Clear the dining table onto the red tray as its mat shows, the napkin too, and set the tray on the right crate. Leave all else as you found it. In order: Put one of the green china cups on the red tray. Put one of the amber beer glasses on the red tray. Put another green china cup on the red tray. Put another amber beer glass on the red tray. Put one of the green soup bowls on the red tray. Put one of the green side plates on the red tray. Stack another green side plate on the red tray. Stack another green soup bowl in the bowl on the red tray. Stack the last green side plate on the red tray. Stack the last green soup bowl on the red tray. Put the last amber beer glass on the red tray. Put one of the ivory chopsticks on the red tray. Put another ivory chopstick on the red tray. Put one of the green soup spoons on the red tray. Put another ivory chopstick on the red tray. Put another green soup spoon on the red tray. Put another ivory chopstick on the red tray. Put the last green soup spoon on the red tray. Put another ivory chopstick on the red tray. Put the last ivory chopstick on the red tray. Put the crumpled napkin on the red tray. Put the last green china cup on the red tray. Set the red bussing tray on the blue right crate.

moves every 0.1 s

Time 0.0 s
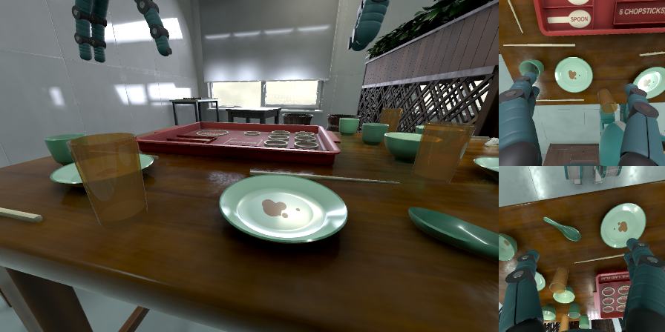C521 R540486285500600501405500531126t500425646i512574647m488574647e611441266 L451482334499600500595501469126t500575645i512426647m488426647e389436295 E519520

hold
R500497500e499502502 L500497500
R500490500e498504504 L500489500e500500503
R500481500501500500500e496501505 L500481499e500501506
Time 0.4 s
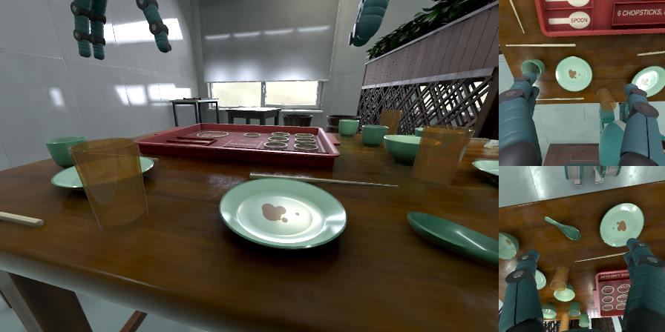C521 R540484285500600501405500531126t500425646i512574647m488574647e611444267 L451481334499600500595501469126t500575645i512426647m488426647e389438296 E519520

R499475499e495495504 L500476499500500500500e501497506
R500477500e496491502 L500477500e501492504
R500481500e497489501 L500480500501500500500e501491503
R500482500e497488500 L500482500e501490502
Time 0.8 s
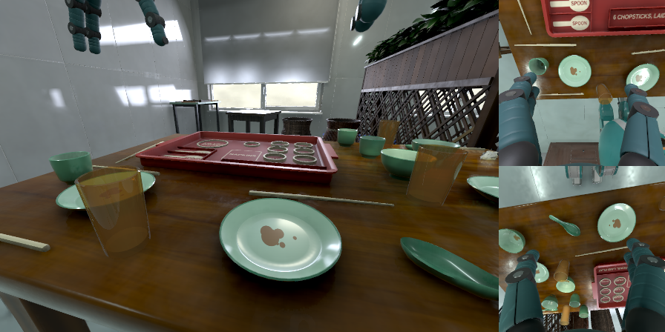C521 R540483284500600502405500531126t500425646i512574647m488574647e609449267 L450479333499600501595501469126t500575645i512426647m488426647e389444297 E519520

R500485500e497490499 L500485500e501491502
R500487500e497491499 L500486500499500500500e502493504
R500491500e498493498 L500491501e501495504
R500498500499500500500e499501500 L501499501499500500500e502503505
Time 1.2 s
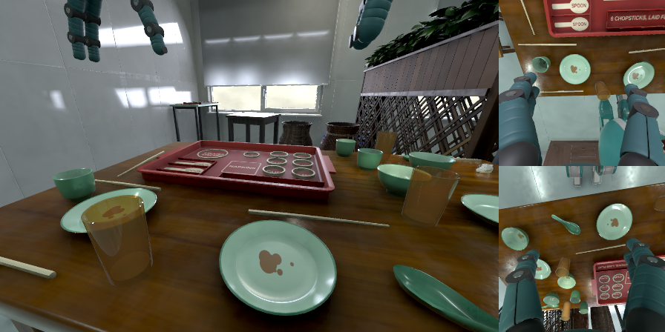C521 R540487282500600502405500531126t500425646i512574647m488574647e608454265 L450483332500600500595501469126t500575645i512426647m488426647e389450297 E519520

L500503501
L500502500
hold
R500499500
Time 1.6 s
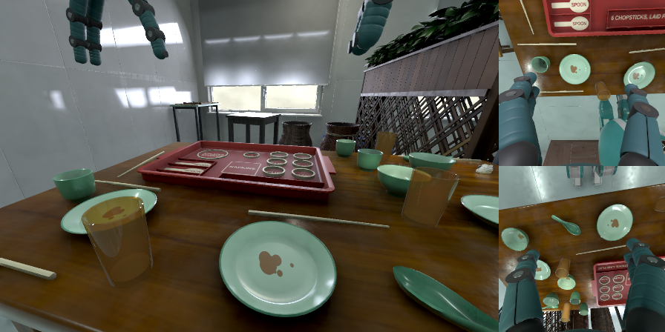C521 R540487282500600501405500531126t500425646i512574647m488574647e608455265 L450483332499600500595501469126t500575645i512426647m488426647e390450298 E519520

E496500
E478500
E449500
E415500
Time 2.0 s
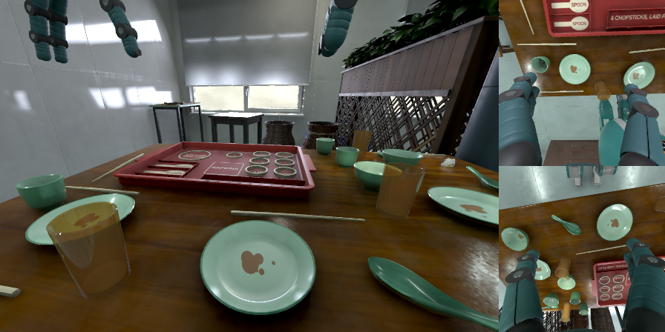C521 R532487287500600501402500519126t500425646i512574647m488574647e602455278 L437483325499600500598501481126t500575645i512426647m488426647e382450283 E511520

E386501
E369501
E367501
E380500
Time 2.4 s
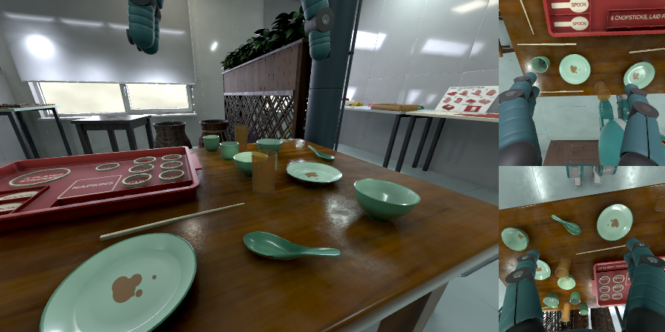C521 R495487294500600501406500465126t500425646i512574647m488574647e559454323 L394483276500600499593501536126t500575645i512426647m488426647e369450212 E480521

E406500
E442500
hold
hold
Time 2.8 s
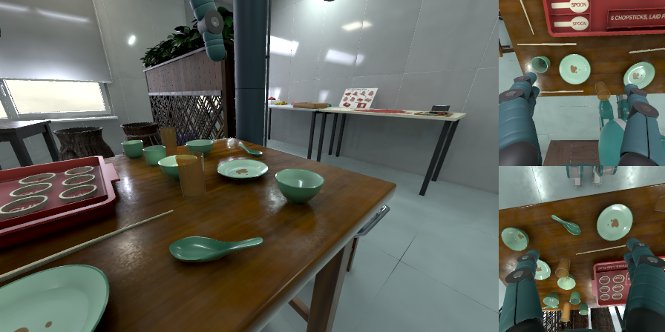C521 R478487290500600501419500442126t500425646i512574647m488574647e532454334 L385483247500600499581501558126t500575645i512426647m488426647e377450178 E465521

hold
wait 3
E501500
E516500
E545500
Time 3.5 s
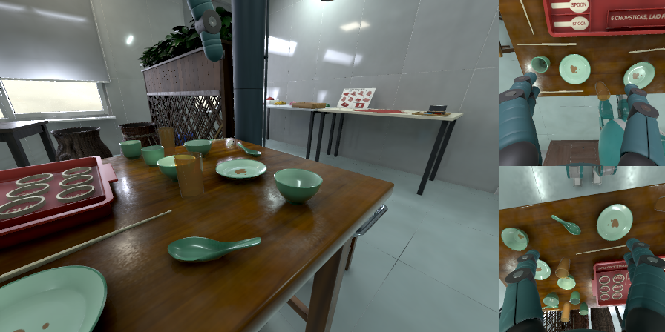C521 R478487290500600501418500443126t500425646i512574647m488574647e533454334 L385483248500600499582501558126t500575645i512426647m488426647e376450179 E465521

E578500
E603500
E609500
E595500
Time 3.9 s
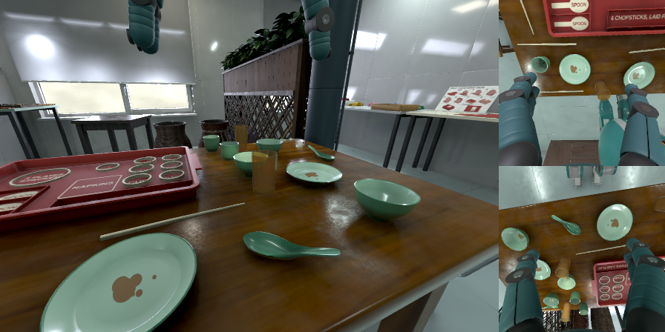C521 R504487294500600501403500477126t500425646i512574647m488574647e571454314 L402483290500600499597501523126t500575645i512426647m488426647e368450229 E487521

E563500
hold
hold
hold
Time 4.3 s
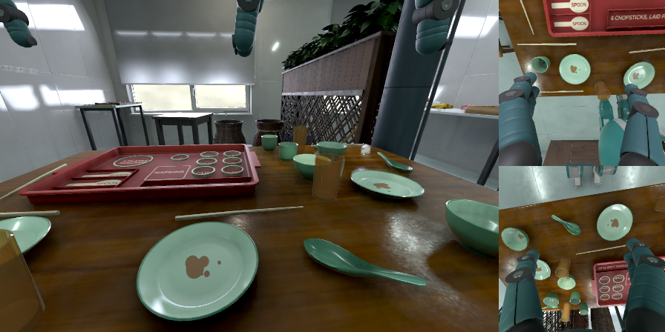C521 R519487292500600501400500499126t500425646i512574647m488574647e589454297 L418483310499600500600501502126t500575645i512426647m488426647e372450258 E500521

hold
hold
hold
L494506499502492500500t500497500i500503500m500503500
L487514498505484500500t500489500i500511500m500511500
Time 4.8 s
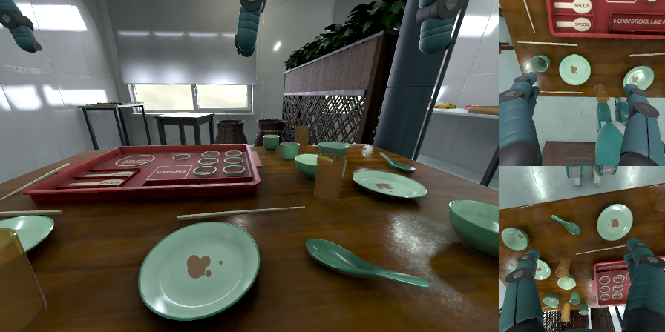C521 R519487292500600501400500499126t500425646i512574647m488574647e589454297 L417485310499600502600501509126t500573646i512428647m488428647e372450257 E500521

L481520496507476501500t500488500i500512500m500512500
L478524495508471502500t500489500i500511500m500511500
L477526495508469503500t500492500i500511500m500511500
L477526496508469504500t500494500i500511500m500511500
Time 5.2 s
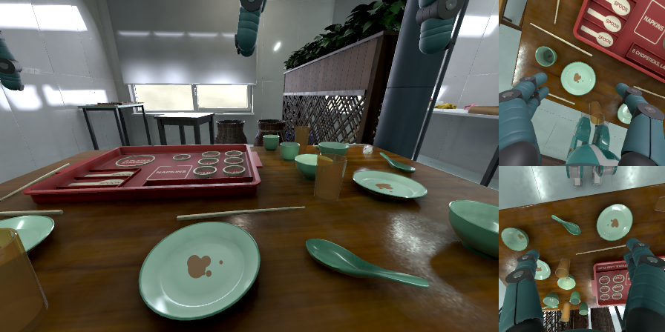C521 R519487292500600501400500499126t500425646i512574647m488574647e589454297 L407496308492599512586501551100t500560646i512443647m488443647e367447244 E500521

L477526496507468505500t500495500i500511500m500511500
L476526496507468506500t500494500i500509500m500509500
L477527496506469507500t500493500i500504500m500504500
L477527496505469507500t500492500i500503500m500503500
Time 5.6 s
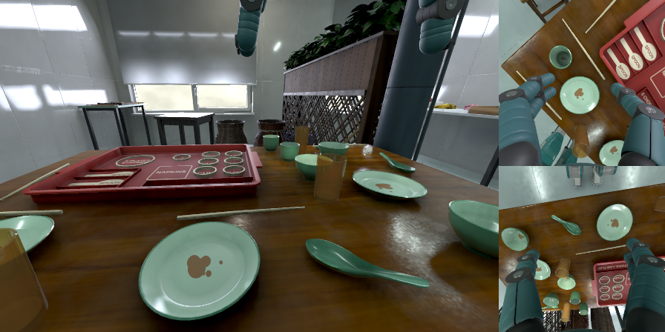C521 R519487292500600501400500499126t500425646i512574647m488574647e589454297 L397507306476596514553501585083t500553646i512452647m488452647e366446238 E500521

L477527496504468508500t500500499i500503500m500503500
L477526497503468509500t500489500i500513499m500513499
L477526497502468509500t500497500i500501500m500501500
L477527497501469509500t500492500i500504500m500504500
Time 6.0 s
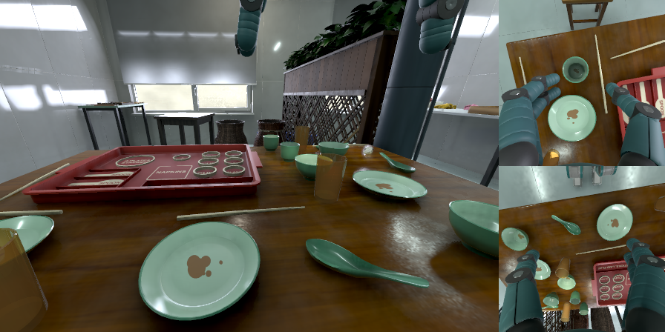C521 R519487292500600501400500499126t500425646i512574647m488574647e589454297 L386519304459591502508501600070t500546646i512458647m488458647e366452243 E500521

L479525498500471508500t500501499i500494500m500494500
L482521498500474508500i500496500m500496500e503516515
L488514499500483506500t500503500
L494507500500492503500
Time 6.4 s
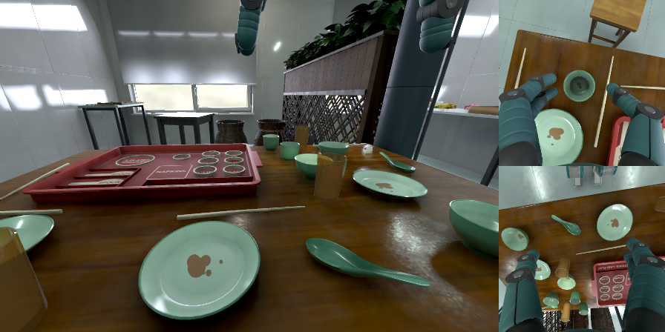C521 R519486292500600501400500499126t500425646i512574647m488574647e589454297 L379526303452587489477500597075t500546645i512455647m488455647e367459249 E500521

L497503500500496501500
hold
hold
L500500500
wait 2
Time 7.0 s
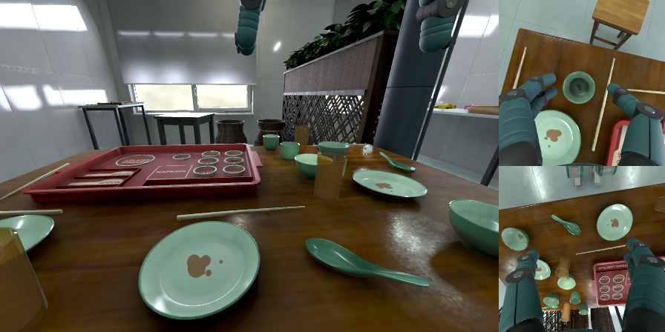C521 R519486292500600501400500499126t500425646i512574647m488574647e589454297 L378527303452587487474500596076t500547646i512454647m488454647e367460250 E500521

L501509497
L502517495
L502521496
L501520499
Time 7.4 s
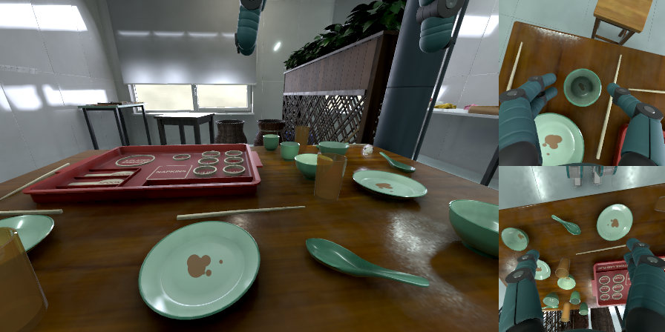C521 R519486292500600501400500499126t500425646i512574647m488574647e589454297 L379534302452586487474500596076t500547646i512454647m488454647e367462250 E500521

L500516500
L500511500
hold
hold
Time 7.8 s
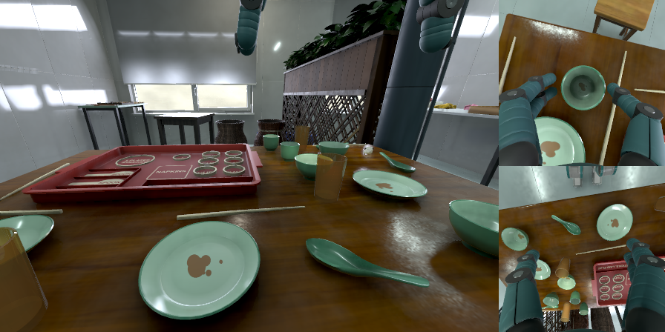C521 R519486292500600501400500499126t500425646i512574647m488574647e589454297 L379538302452587487474500597076t500547646i512454647m488454647e367464251 E500521

L500500500
hold
R501501502500502500500t500504500i500496500m500496500 Lt500496500i500504500m500504500
R505504512498509500500t500512500i500488500m500488500e509493495 Lt500488500i500512500m500512500
R509507523496518500500e517484490 L501501500
R513509533496527501500t500510499i500489499m500489499e518486489 L501502500t500493500i500506500m500506500
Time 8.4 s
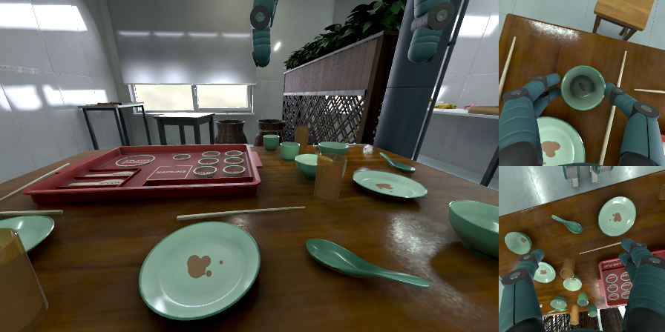C521 R521488295500600499400500509116t500433646i512566647m488566647e593451295 L379538302452587487474500597064t500541646i512460647m488460647e367464251 E500521

R516512540495532502500t500507499i500490499m500490499e516500492 L500502500t500492499i500505499m500505499
R517513544495534502500t500506500i500489500m500489500e513509495 Lt500481495i500514497m500514497
R518513544495535503500t500506500i500488500m500488500e510508496 Lt500469490i500524494m500524494
R518512543496535504500t500506500i500488500m500488500 L500490500t500470490i500524494m500524494
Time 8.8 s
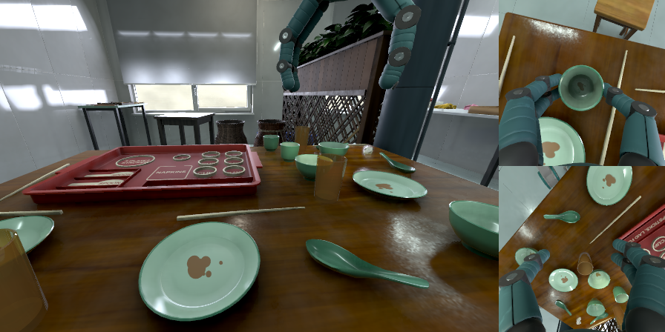C521 R528493315493599491420500560092t500443646i512551647m488551647e599453292 L379539302452587487474500597052t500534645i512465646m488465646e367465251 E500521

R518512542496535504500t500507500i500495500m500495500 L501477501t500470490i500526494m500526494
R518512542497535504500t500508500i500495500m500495500 L507466506500504500500t500473492i500524495m500523495
R517513542498535505500t500509500 L516463513500509500500t500475493i500522495m500521495
R517513542499534506500t500501500i500496500m500496500 L530476525500514500500t500477494i500520496m500519496
